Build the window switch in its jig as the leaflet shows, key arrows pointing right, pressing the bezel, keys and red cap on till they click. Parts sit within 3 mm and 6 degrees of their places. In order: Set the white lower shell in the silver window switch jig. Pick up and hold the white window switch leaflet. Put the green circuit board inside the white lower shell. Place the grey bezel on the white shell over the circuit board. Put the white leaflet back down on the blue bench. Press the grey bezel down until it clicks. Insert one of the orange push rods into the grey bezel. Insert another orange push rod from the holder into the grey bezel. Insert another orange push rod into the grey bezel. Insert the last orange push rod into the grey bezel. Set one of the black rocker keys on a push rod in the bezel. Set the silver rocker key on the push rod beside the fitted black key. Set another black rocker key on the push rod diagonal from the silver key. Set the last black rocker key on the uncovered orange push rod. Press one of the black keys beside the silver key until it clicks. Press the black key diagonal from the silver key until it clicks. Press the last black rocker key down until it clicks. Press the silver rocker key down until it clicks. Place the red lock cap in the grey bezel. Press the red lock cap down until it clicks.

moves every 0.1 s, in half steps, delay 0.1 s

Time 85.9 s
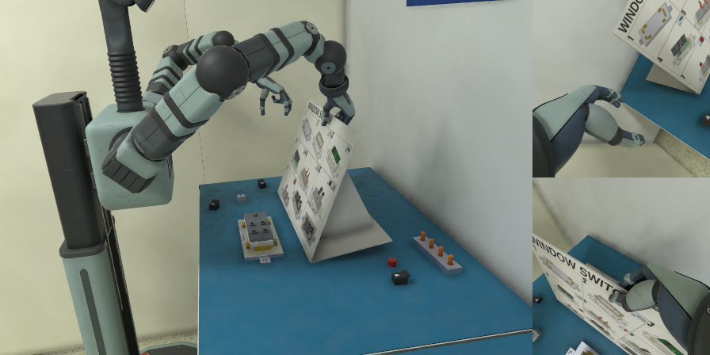C520 R536562513455577545589540521000t513532604i518542605m504542605r489541602e479518444 L504569596500600500402500520064t512499605i520423605m505423605r492467556e422526633

R522514501498500512500t503528486m500492496r501496499
R518512502499500510500
hold
hold
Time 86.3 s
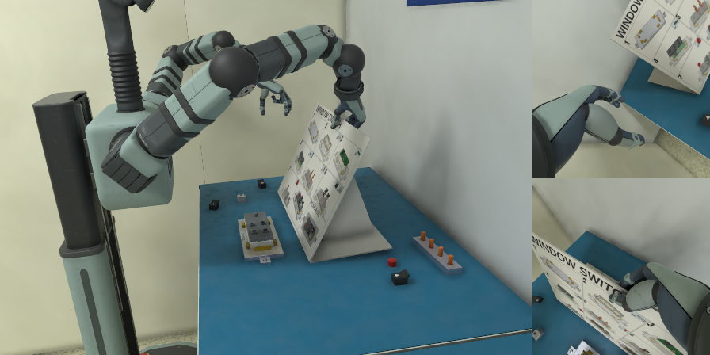C520 R541565513448573544585548520000t513532604i518542605m505542605r489541603e483519453 L504569596500600500402500520064t512499605i520423605m505423605r492467556e422526633

Rm499491495r501496498
R496498497
hold
R498502498t502522490i498487493m500495497r501497499
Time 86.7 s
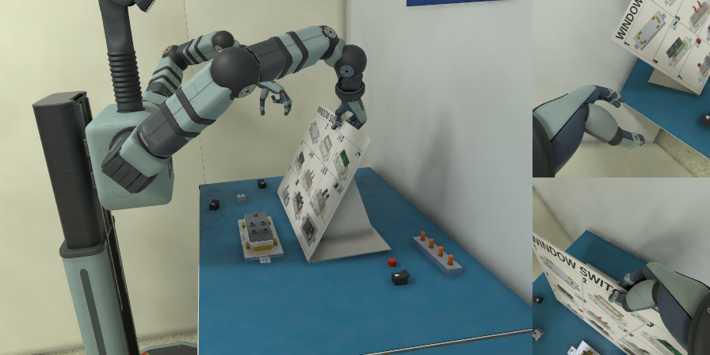C520 R542565513448573544585548520000t513532604i518542605m504542605r489541603e483520453 L504568596500600500402500520064t512499605i520423605m505423605r492467556e422526633

Rt500508497i499495498m501498499r500499500
Rt500499500i499500500m501500500r500501500
Ri499501500m500501500
Ri500501500m500501500r500501500
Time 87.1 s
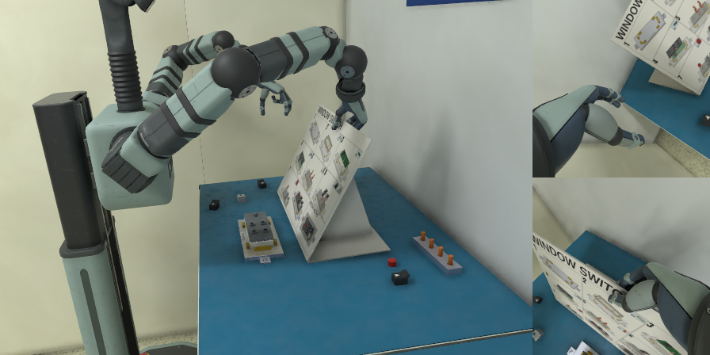C520 R542565513448573544585548520000t513531605i518543605m504542605r489541603e483520453 L504569596500600500402500520064t512499605i520423605m505423605r492467556e422526633

Rt500500499i500501500m500502500r500502500
Rt500498500i500503500m500503500r500504500
Rt500494500i500508500m501510500r500509500
Rt500491500i500513499m500512500r500513500
Rt500490500i499516499m500513500r500514500
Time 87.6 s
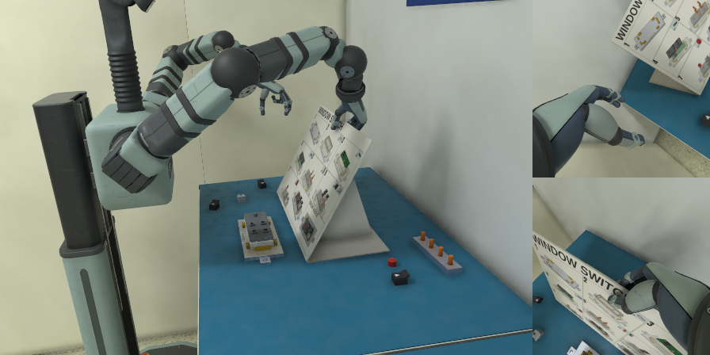C520 R542565513448573544585549520007t513528604i518547605m504547605r489546603e483520453 L504569596500600500402500520064t512499605i520423605m505423605r492467556e422526633

Rt499492500i499515498m499509500
Rt499496500i500506500r500506500
Ri500499501m500502500
hold
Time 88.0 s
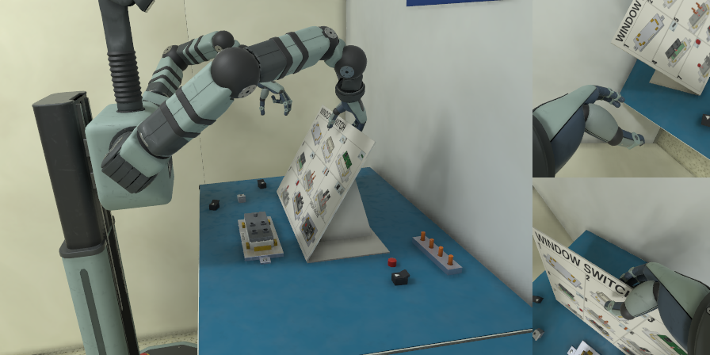C520 R542565513448573544585549520031t512518604i517564604m503560605r489560603e483520453 L504568596500600500402500520064t512499605i520423605m505423605r492467556e422526633

R498496498
R506482499
R516466502
R524454503
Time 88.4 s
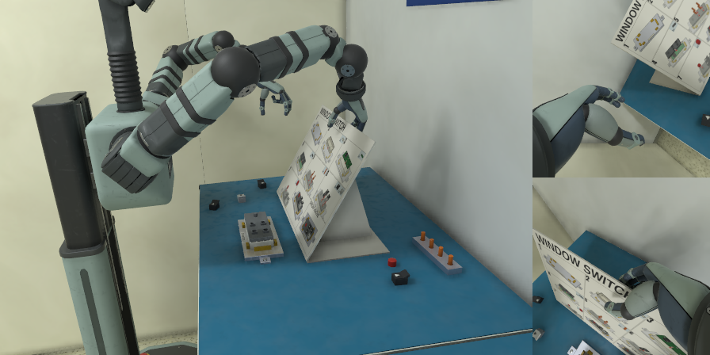C520 R542564513448573544585549520030t512518604i517561605m504560605r489561603e483519455 L504568596500600500402500520064t512499605i520423605m505423605r492467556e422526633

R528448504500502500500
R522454503
R512470502
R504484499
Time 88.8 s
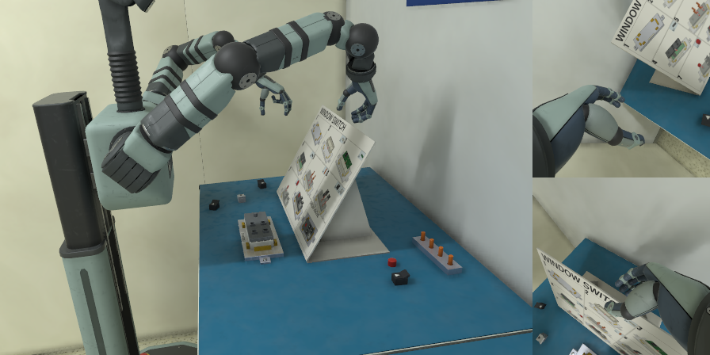C520 R549553515448573545585549519030t512518604i517561605m504560605r489561603e484519470 L504569597500600500402500520064t512499605i520423605m505423605r492467556e422526633

hold
hold
hold
hold
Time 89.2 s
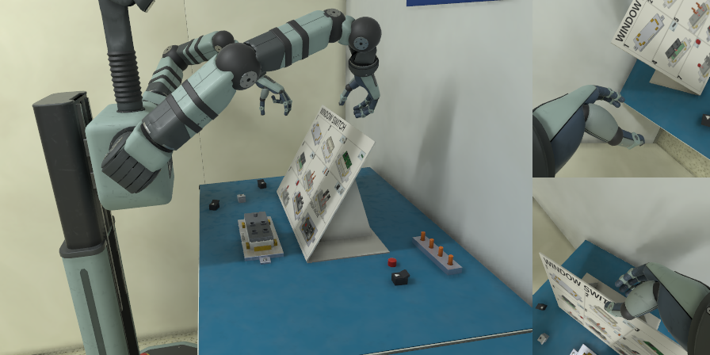C520 R549552515448573545585549519030t512518604i517561605m504560605r489561603e484519470 L504569596500600500402500520064t512499605i520423605m505423605r492467556e422526633

hold
R494494497496500497500
R492486499493500491500
R488478502486502484500
R483472504481504479500
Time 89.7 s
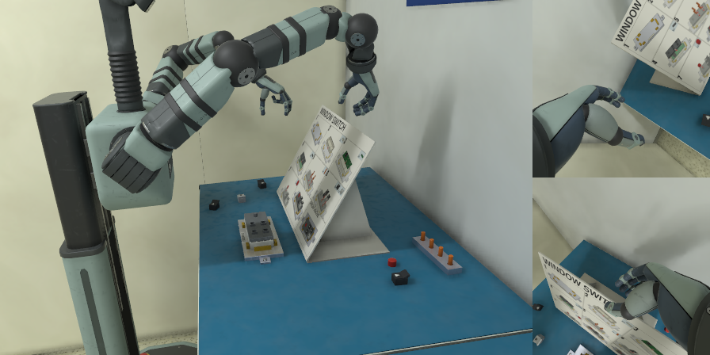C520 R549549515453578541588544516030t512518604i517561605m504560605r489561603e481516471 L504569596500600500402500520064t512499605i520423605m505423605r492467556e422526633

R479466503477504477500
R479466505477502475500
R481468506477502475500
R483470504477504475500
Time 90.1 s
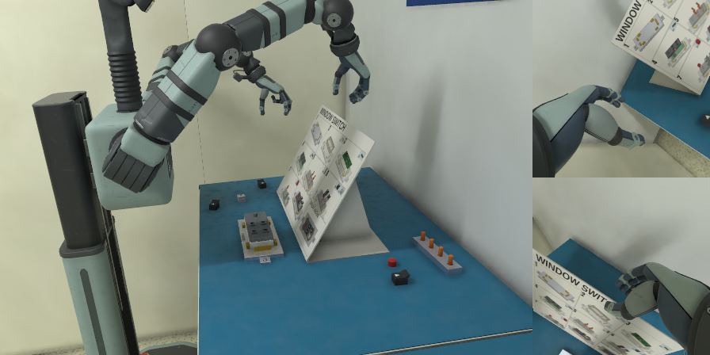C520 R546543516467590528595531509030t512518604i517561605m504560605r489561603e475509473 L504568596500600500402500520064t512499605i520423605m505423605r492467556e422526633

R481478504479504477500
R477488507481502479500
R471506508482502482500e478484495
R467524508482502482500
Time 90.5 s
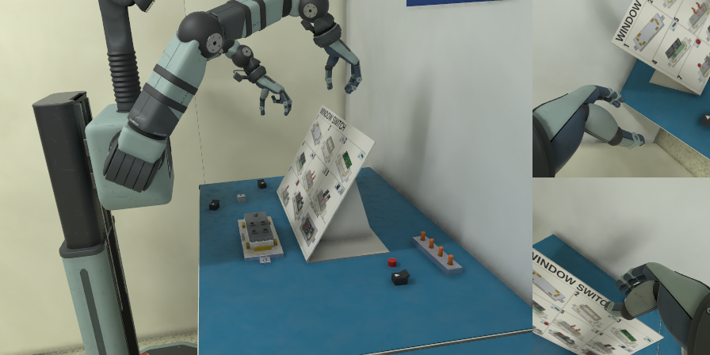C520 R542540517484598514599516503030t512518604i517561605m504560605r489561603e466503476 L504569597500600500402500520064t512499605i520423605m505423605r492467556e422526633

R475530505484502482500
R486530502486502482500
R494526499490502487500
R496518499493500493500
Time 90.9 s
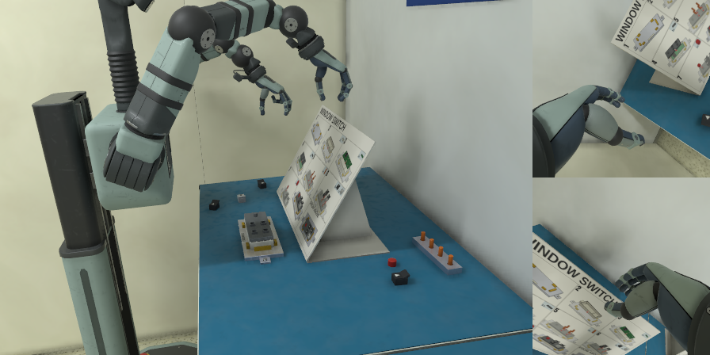C520 R539547518497600502600503500030t512518604i517561605m504560605r489561603e463501472 L504568596500600500402500520064t512499605i520423605m505423605r492467556e422526633

R498510500
hold
hold
hold
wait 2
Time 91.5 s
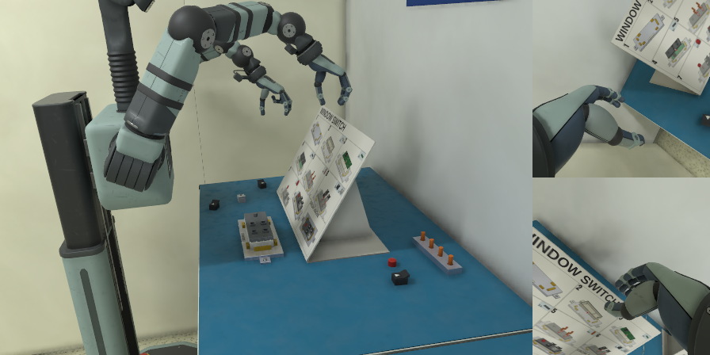C520 R539549519499600500600501500030t512518604i517561605m504560605r489561603e463501472 L504569596500600500402500520064t512499605i520423605m505423605r492467556e422526633

R499500496
hold
R499498496
R499498496
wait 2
B498496504
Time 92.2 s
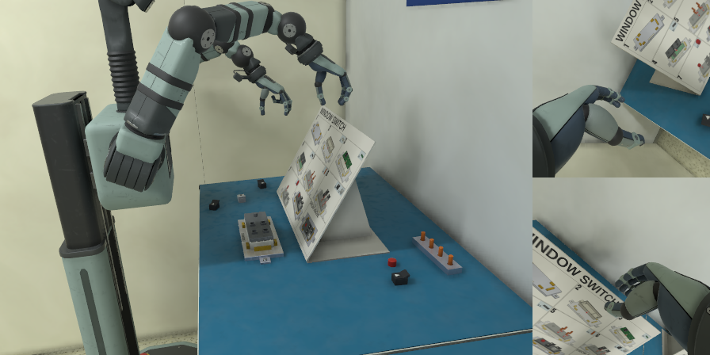C520 R539549518499600500600501500030t512518604i517561605m504560605r489561603e463501472 L504569596500600500402500520064t512499605i520423605m505423605r492467556e422526633

B495489512
B491480522
B487472530
B484464538
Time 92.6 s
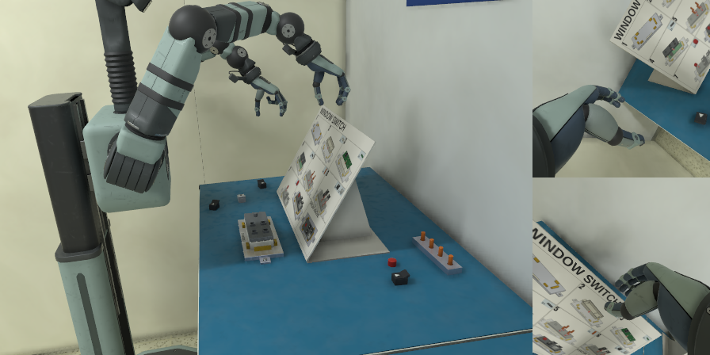C520 R537549519499600500600501505030t512518604i517561605m504560605r489561603e463500469 L498569596500600500401500516064t512499605i520423605m505423605r492467556e416525629

B482458544
B479452551
B477447556
B476443561
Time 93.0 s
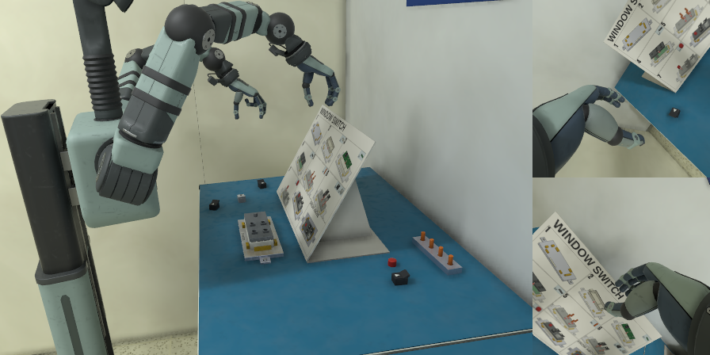C520 R530549517499600500598501519030t512518604i517561605m504560605r489561603e464501459 L481569587500600500400500502064t512499605i520423605m505423605r492467556e397525611

B475439565
B475437567
B474435568
B474436567
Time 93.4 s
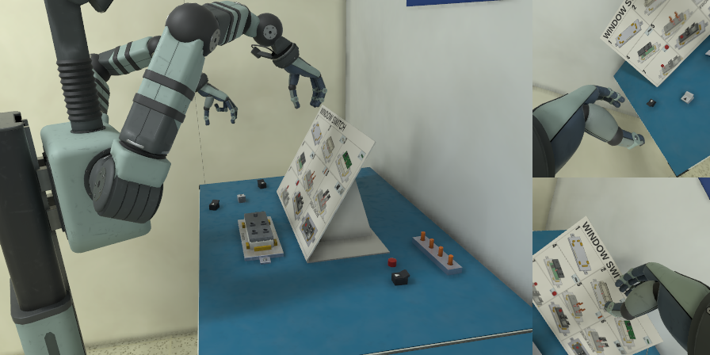C520 R521548514499600500592501538030t512518604i517561605m504560605r489561603e468501445 L459568573500600500402500482064t512499605i520423605m505423605r492467556e372525580

B474437566
B476440564
B477444560
B478448556
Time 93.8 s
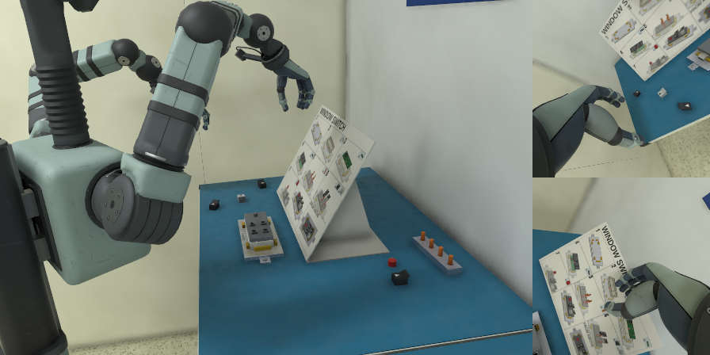C520 R513548509499600500583501556030t512518604i517561605m504560605r489561603e475501431 L441568555500600500407500462064t512499605i520423605m505423605r492467556e354526544

B480454550
B483460543
B486467535
B488474528
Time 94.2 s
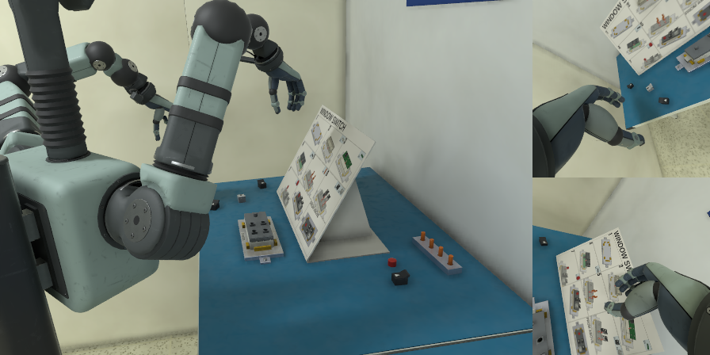C520 R508549505499600500574501567030t512518604i517561605m504560605r489561603e482501422 L430568540500600500414500449064t512499605i520423605m505423605r492467556e345526515

B492482519
B495490511
hold
hold
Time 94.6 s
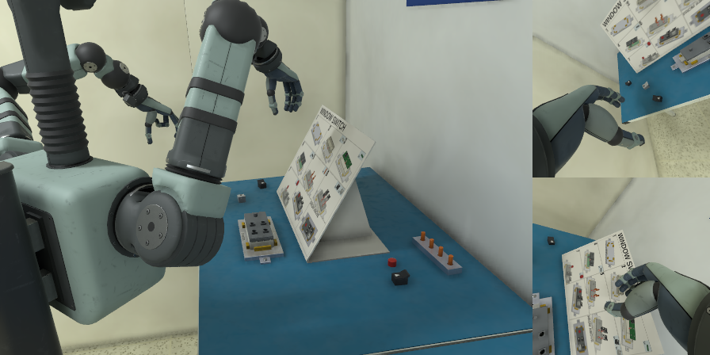C520 R507549504499600500570501571030t512518604i517561605m504560605r489561603e486501418 L427568534500600500417500445064t512499605i520423605m505423605r492467556e343526502

hold
hold
hold
hold
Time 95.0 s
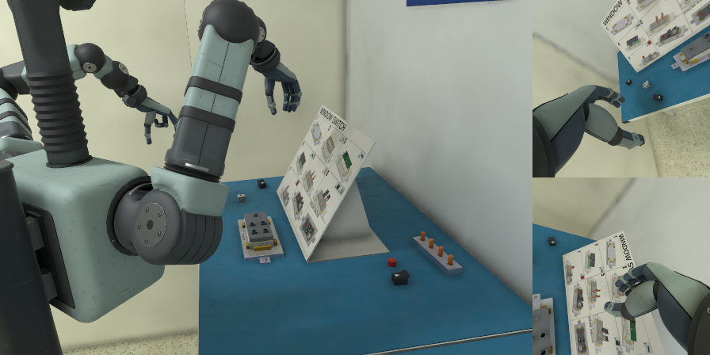C520 R506549504499600499570501571030t512518604i517561605m504560605r489561603e485501418 L426569535500600500417500445064t512499605i520423605m505423605r492467556e343526502

hold
hold
hold
hold
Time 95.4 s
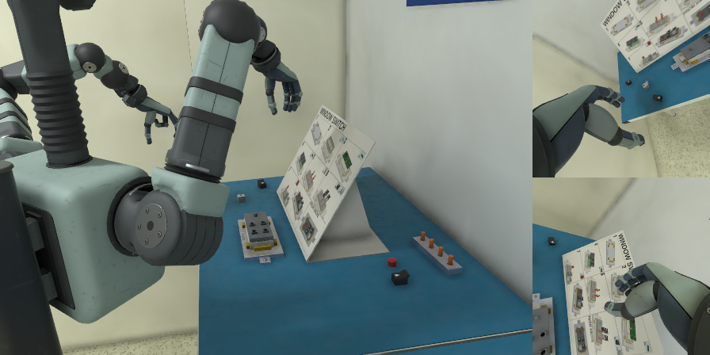C520 R506549504499600499570501571030t512518604i517561605m504560605r489561603e485501418 L426569534500600500417500445064t512499605i520423605m505423605r492467556e343526502

R494516492
R489538488500498500500
R481564485500494500500
R474584482502494499500
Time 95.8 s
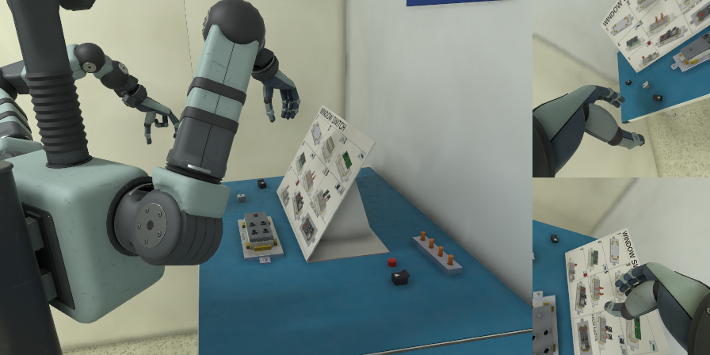C520 R504557502499600499569501572030t512518604i517561605m504560605r489561603e489501416 L426569534500600500417500445064t512499605i520423605m505423605r492467556e343526502

R471596479502494499500
R469600479500492500500
R469602479500492500500
R467602480500492500500
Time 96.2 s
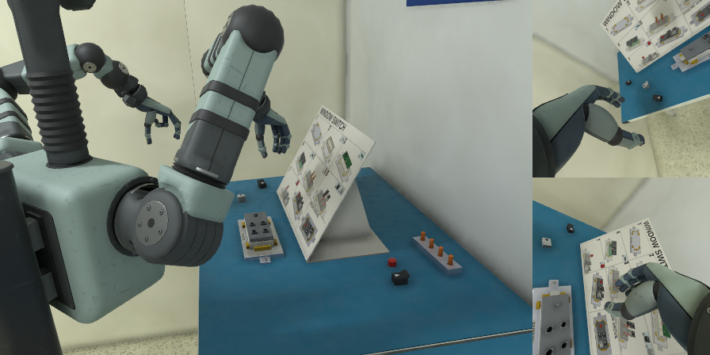C520 R498576499500600500566500575030t512518604i517561605m504560605r489561603e494503416 L426569534500600500417500445064t512499605i520423605m505423605r492467556e343526502

R469598479500494500500
R470592480500494500500e514532537
R475578484500494500500
R481566485
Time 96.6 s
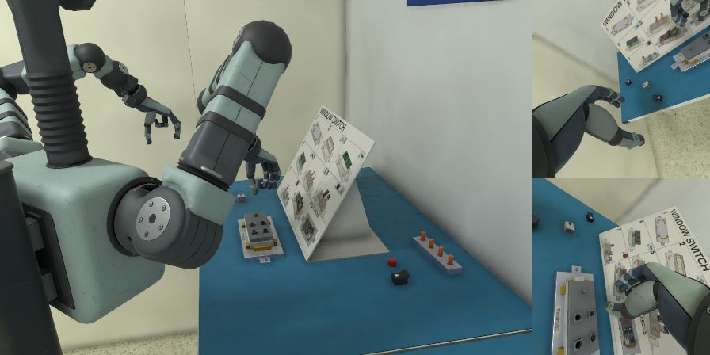C520 R491597495500600499562500579030t512518604i517561605m504560605r489561603e497509423 L426569534500600500417500445064t512499605i520423605m505423605r492467556e343526502

R486546488502496499500
R490530490
R495514494
hold
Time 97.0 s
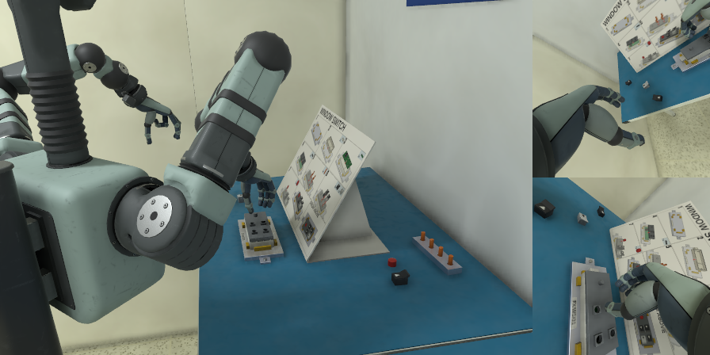C520 R488606493501600500560500580030t512518604i517561605m504560605r489561603e497513429 L426569534500600500417500445064t512499605i520423605m505423605r492467556e343526502

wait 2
Rt504502500i501503501m500501500
Rt524513498i501517500m500510502r500505500
Rt541530488i503538493m500529502r499516502
Rt540546474i504550481m500552492r497541494
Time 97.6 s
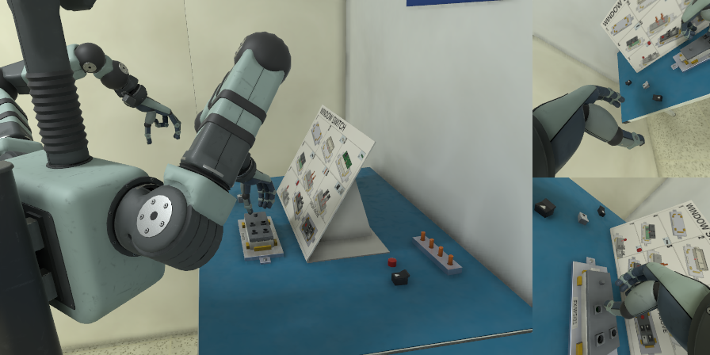C520 R488606493501600500560500580032t526524604i518571606m504566607r489563603e497513429 L426569534500600500417500445064t512499605i520423605m505423605r492467556e343526502

Rt518553463i504539480m500551484r496552482
Rt496544467i502522483m500538479r497542479
Rt489526480i501509491
Rt496508493i499501500m500506494r500507493
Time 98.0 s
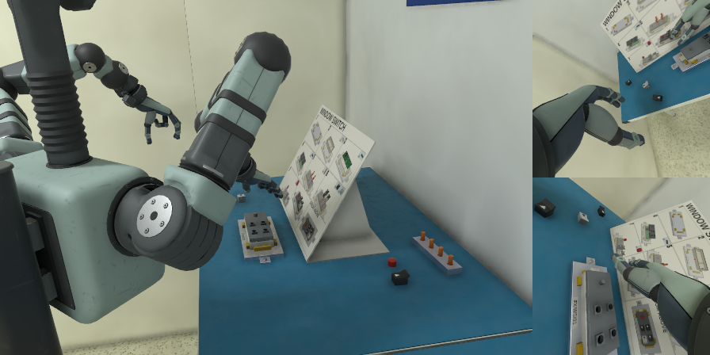C520 R488606493501600500560500580030t558575570i522615587m503620594r485614590e497513429 L426569534500600500417500445064t512499605i520423605m505423605r492467556e343526502

Rt497495504i495482515m500483512r500495504
Rt493482511i491453524m500442516r502458518
Rt483471510i494433519m501417489r505424500
Rt474463501i497442506m502431465r506424467
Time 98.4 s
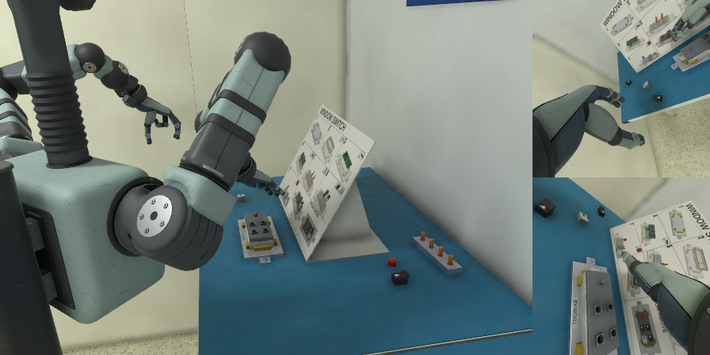C520 R488606493501600500560500580011t549579569i517600599m503605602r486609594e497513429 L426569534500600500417500445064t512499605i520423605m505423605r492467556e343526502

Rt475468495i500466498m502466462r504456453
Rt484481494i500488498m501492480r502488468
Rt493491497i501494499
Rt496496498m500500496r500500497
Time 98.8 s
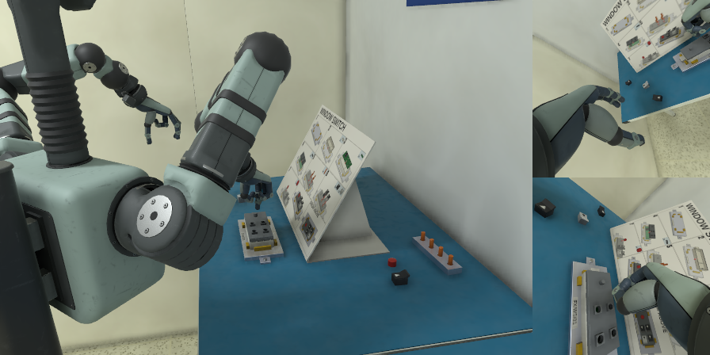C520 R488606493501600500560500580000t520541569i514545606m505537566r492534557e497513429 L426569534500600500417500445064t512499605i520423605m505423605r492467556e343526502

R501508494t498497500i500499500
R501522492t499498499i500498499
R501530492501500502500t499499500m500500499
R501530492
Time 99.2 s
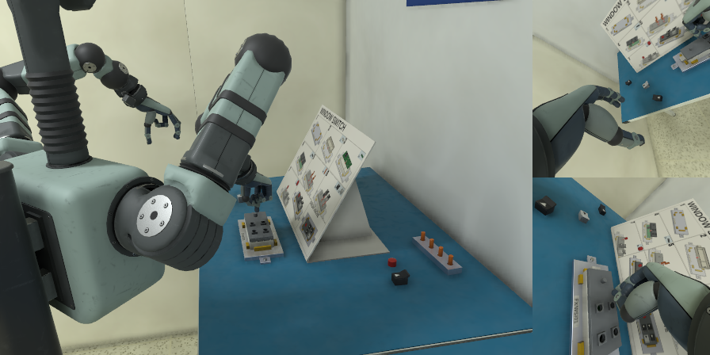C520 R488610492500600500560500580000t518537568i514540605m505537563r492534556e498515430 L426569534500600500417500445064t512499605i520423605m505423605r492467556e343526502

R501528494
R499524496i500501500
R500520497
R499524496i500501500
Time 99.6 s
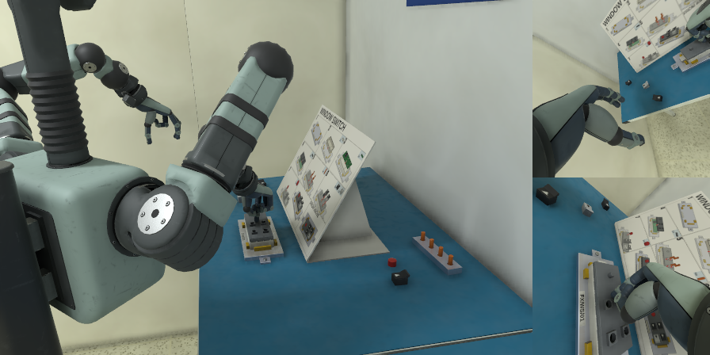C520 R488614492500600501560499580000t517537568i515537603m505537563r492534556e498517432 L426568534500600500417500445064t512499605i520423605m505423605r492467556e343526502

R498532494
R498538494t500501500i499503501
R497540492i499505502
hold
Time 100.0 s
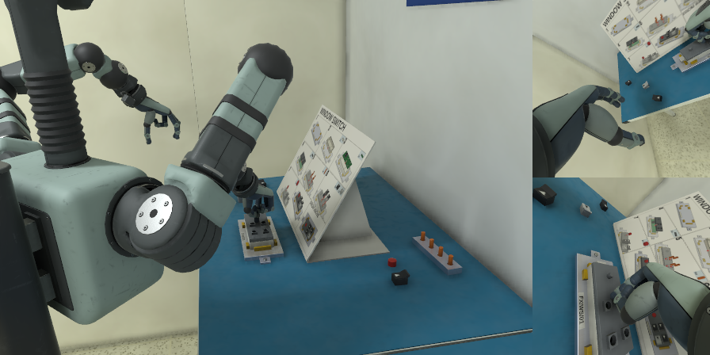C520 R489615493501600503560497580000t517535568i516534602m505537563r492534556e498518433 L426568534500600500417500445064t512499605i520423605m505423605r492467556e343526502

Ri499508503
R493540490
hold
Ri498511504
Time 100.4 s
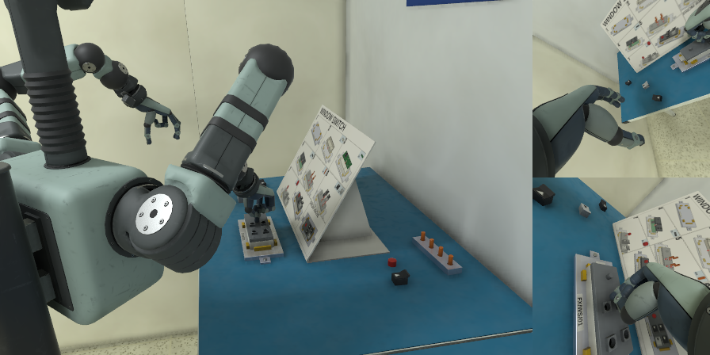C520 R489615493500600503561497580000t517536568i516533602m505537563r492534556e499518433 L426568534500600500417500445064t512499605i520423605m505423605r492467556e343526502

Ri498512504
R492534489i498513504
R492522489i497514505
R494508492i498513504
R498492494i498512504
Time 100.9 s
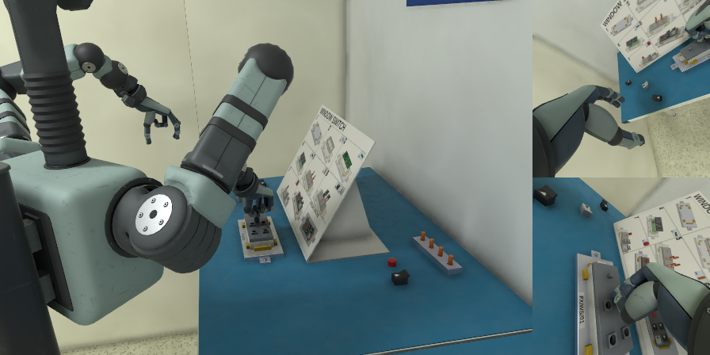C520 R488615492500600502560498580000t517536568i515536603m505537563r492534556e498518432 L426568534500600500417500445064t512499605i520423605m505423605r492467556e343526502

R499480496i498514503
R499474496i499507502
R498478494i501496499
Ri501493498
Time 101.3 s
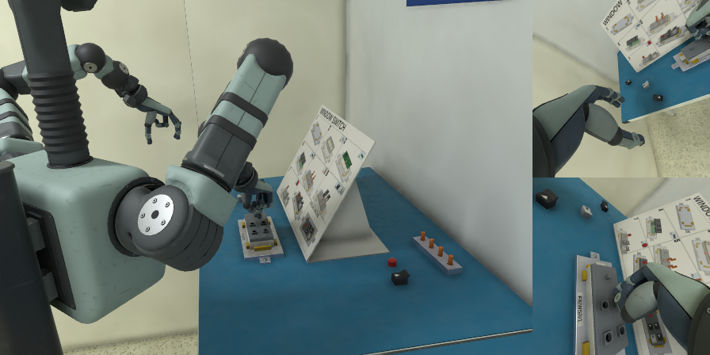C520 R488611492500600500560500580000t517537568i513549607m505537563r492534556e497515430 L426569535500600500417500445064t512499605i520423605m505423605r492467556e343526502

hold
Ri500496499
hold
hold
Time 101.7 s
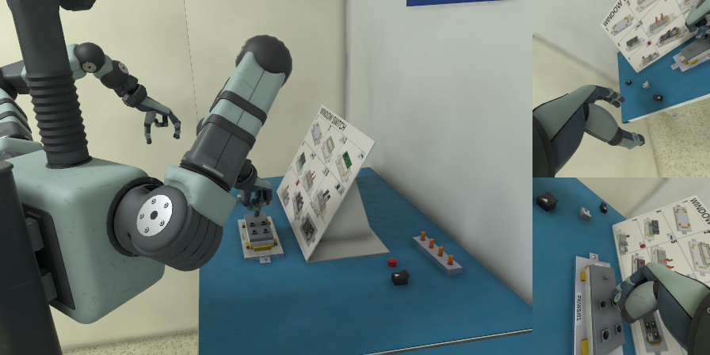C520 R488610492500600500560500580000t517537568i514541605m505537563r492534556e497514430 L426568534500600500417500445064t512499605i520423605m505423605r492467556e343526502

hold
Rt500500507i499507502
Rt499493525i498523504
Rt496472535i498538501
Rt496457528i500540497
